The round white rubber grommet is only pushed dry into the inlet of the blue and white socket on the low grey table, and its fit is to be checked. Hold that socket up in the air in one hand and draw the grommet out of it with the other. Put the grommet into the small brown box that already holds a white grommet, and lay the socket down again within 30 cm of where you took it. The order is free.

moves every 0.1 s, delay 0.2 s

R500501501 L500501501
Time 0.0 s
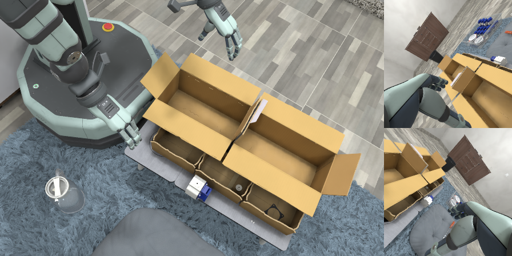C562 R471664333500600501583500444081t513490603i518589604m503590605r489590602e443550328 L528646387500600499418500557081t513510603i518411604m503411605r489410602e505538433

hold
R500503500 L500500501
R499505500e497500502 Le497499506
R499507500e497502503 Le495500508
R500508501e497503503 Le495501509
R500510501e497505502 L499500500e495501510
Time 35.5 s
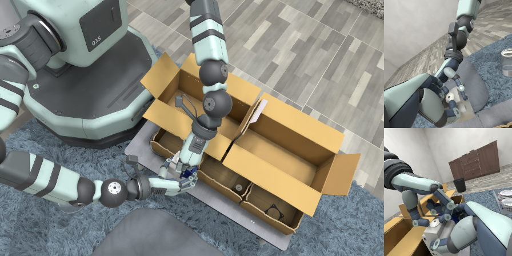C562 R511693321549535580585500448061t513504604i518577605m503578605r489578602e411638304 L509688323478597505526501597010t515477590i514444591m505464562r492466555e514625413

hold
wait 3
L500503501499500500500
hold
hold
L499503501
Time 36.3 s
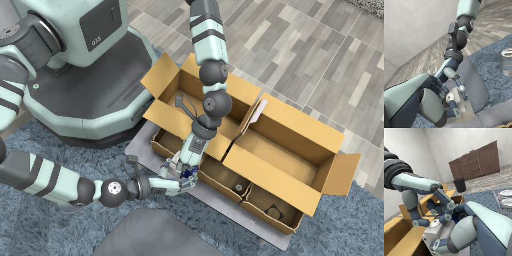C562 R511693321549535580585500448061t512504604i518577605m503578605r489578602e411638304 L509688323478597504526502597011t514477590i514444592m505464562r492466555e515625413

Rt507555479 L499504501
hold
Lt500497500i500504500
Ri499465494 Lt500495500i500505500
L500504502
Lt500500501i500501500
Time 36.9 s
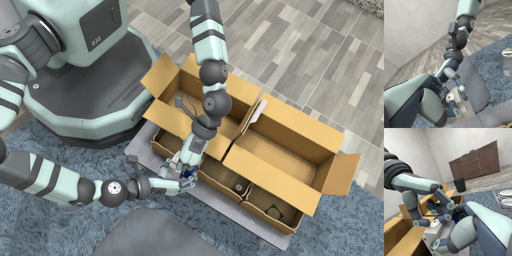C562 R511693321549535580585500448061t512504604i517577605m503578605r489578602e411638304 L509688323478597504526502597008t514475590i515446592m505464562r492466555e515625413

Lt501489495i502512494m500500499r500500499
L499504501t503479487i505521485m500500497r500500497
Lt504472480i507527478
L499505501m500500497
L499504501t504472480i506526480m500500497r500500498
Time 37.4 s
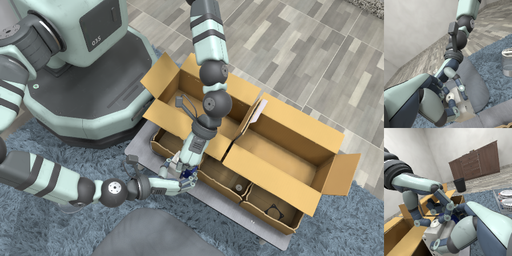C562 R511693321549535580585500448061t512504604i516578605m503578605r489578602e411638304 L509689323478597504526502597006t514474590i515448591m505464559r492466553e515625413

Lr500500498
Lm500500497r500500498
Lr500500498
hold
Lt504473479i506526479m500500498r500499498
Rt508555479
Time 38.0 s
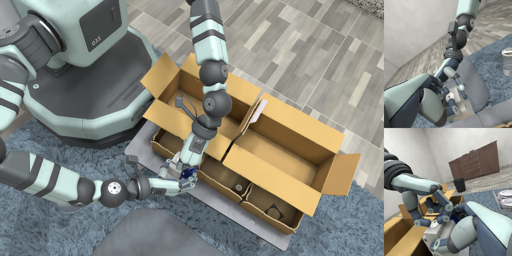C562 R511693321549535580585500448061t511504604i516577605m503578605r489578602e411638304 L509689323478597504526502597005t515473591i515447591m505464555r492466549e515625413

hold
L500500501500500500500m500499499r500499498
L500499501
L499498501501500500500
L498496501502500500500
Rm501481498 L498494500502501500500
L499494500502501500500t504475481i505524482r500499500
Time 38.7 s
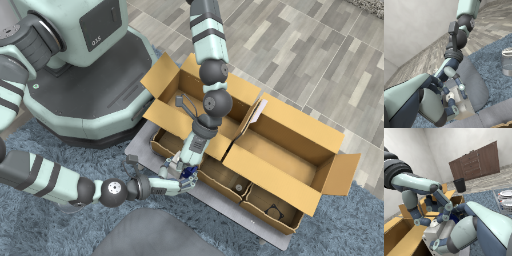C562 R511692321549535580585500448061t514504604i517577605m503577605r489577602e411638304 L509687324479597506525499597005t514473591i515447591m505463553r492464547e514624413

L499494500t504478484i505522485
L499494501501500500500t503480486i504520487r500500501
Rt502555479 L498494501t503485490i504518488m500500501
Rt501555479 Lt501493499i502512493r500501502
Rt500555479 L500499500t501494500i502510495m500500502
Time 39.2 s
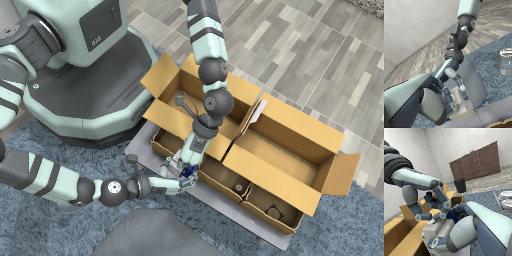C562 R511692321549535580585500448061t517504604i516577605m503577605r489576602e411638304 L509685324479597510525496597000t515463584i516454589m505463553r492464547e512623412

Lt499505506i499498503m500501509r500502508
Rt500555479 Lt499501504i499500503
Rt500555479 Lt500499503i500502502
Rt500555479 Lt500499500i500502499
Rt500555479 Lt502487491i503514490m500500499r500500499
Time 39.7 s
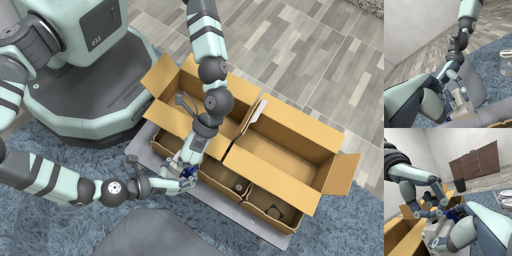C562 R511693321549535580585500448061t516504604i516578605m503577605r489576602e411638304 L509684323479597509525496597000t514466590i516455592m505464561r492466555e512623412

Rt500555479 Lt503482487i504518486m500500497r500500497
Lt502487492i503513491
Lt502492496i502507496m500500497r500500498
Lt501498498i501503498m500500497r500500498
Rt502555479 Lt500500499i500500499r500500498
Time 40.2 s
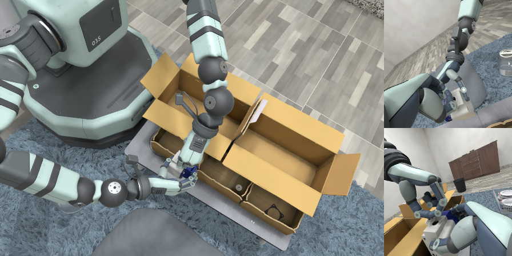C562 R511693321549535580585500448061t513504604i516577605m503577606r489577602e411638304 L509684323479597509526496597000t514464590i516457591m505464560r492466553e512623412

Lm500500497r500500498
Lm500499498r500499498
Lm500499499r500499499
Li501501500m500500501
Rm501481497
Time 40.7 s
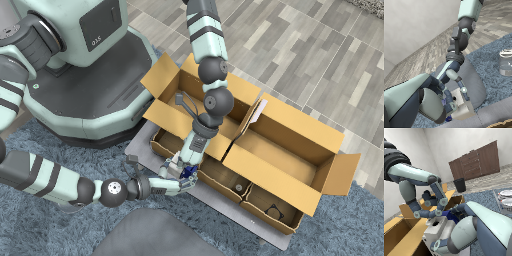C562 R511693321549535580585500448061t510504604i517577605m503578606r489578602e411638304 L509684323479597509525496597000t514465589i516456591m505463555r492465550e512623412

Lr500500501
hold
Rt505555480 Li500502499
Rt506555480
hold
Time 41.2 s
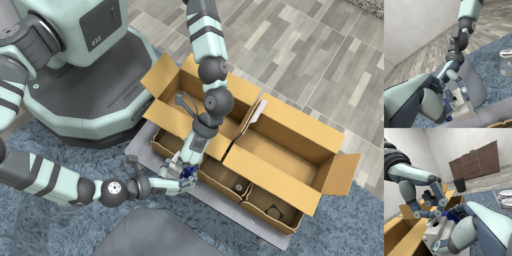C562 R511693321549535580585500448061t510503604i517577605m503578606r489578602e411638304 L509684323479597509525496597000t514465589i517456592m505463557r492465551e512623412

hold
hold
Lt501499500
Rt506555479
Li500502499
Lt500498500
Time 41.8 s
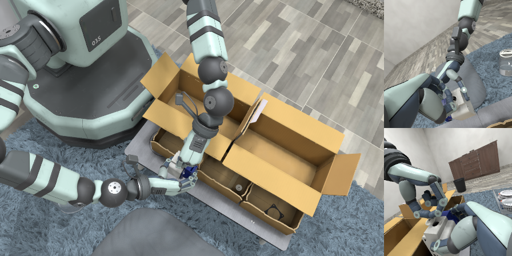C562 R511693321549535580585500448061t511503604i517577605m503577606r489578602e411638304 L509684323479597509525496597000t515466589i517456591m505463557r492465551e512623412

hold
hold
hold
hold
hold
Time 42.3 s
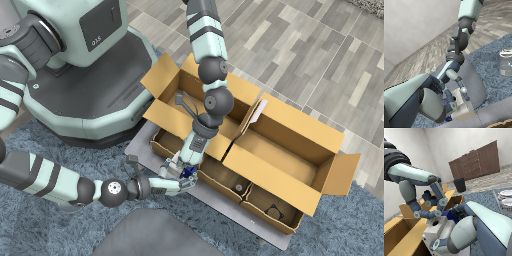C562 R511693321549535580585500448061t513504604i517577605m503577606r489577602e411638304 L509684323479597509525496597000t514465590i516456591m505463557r492465551e512623412

hold
hold
hold
hold
hold
hold
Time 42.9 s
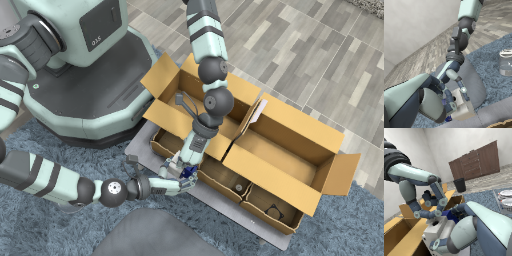C562 R511693321549535580585500448061t513504604i517577605m503577606r489577602e411638304 L509684323479597509525496597000t514465590i516456591m505463557r492465551e512623412

hold
Rt504555479
hold
hold
Ri501465494
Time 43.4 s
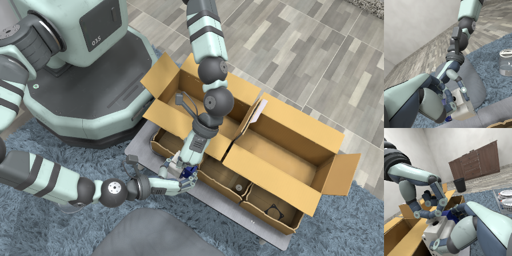C562 R511693321549535580585500448061t513504604i517577605m503577606r489577602e411638304 L509684323479597509525496597000t514465590i516456591m505463557r492465551e512623412

hold
Rt504555479i500465494
hold
Lt500499499
hold
Li500501499
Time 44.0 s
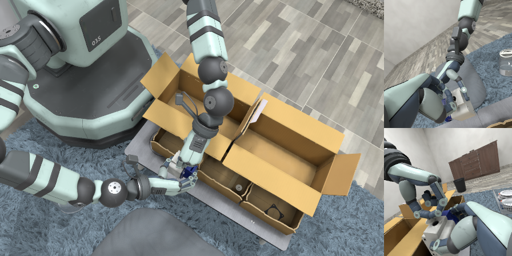C562 R511693321549535580585500448061t512503604i518577605m504577606r490577602e411638304 L509684323479597509525496597000t514465590i516456591m505463557r492465551e512623412

hold
hold
hold
Li500502499
hold
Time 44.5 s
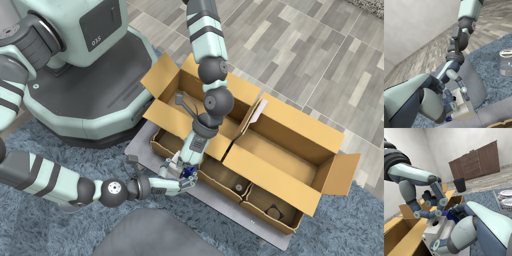C562 R511693321549535580585500448061t512503604i518577605m504577606r490578602e411638304 L509684323479597509525496597000t514465589i516456591m505463557r492465551e512623412

hold
Rt505555479
hold
Rt505555479
hold
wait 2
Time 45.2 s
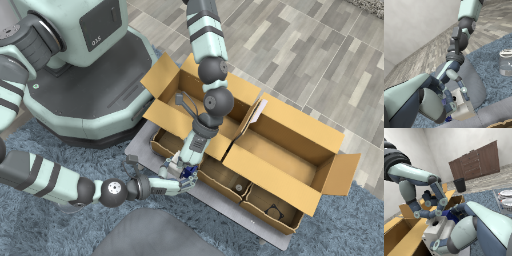C562 R511693321549535580585500448061t512503604i518577605m504577606r490578602e411638304 L509684323479597509525496597000t514465589i516456591m505463557r492465551e512623412

Rt505555479
hold
hold
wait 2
Lt501498500
hold
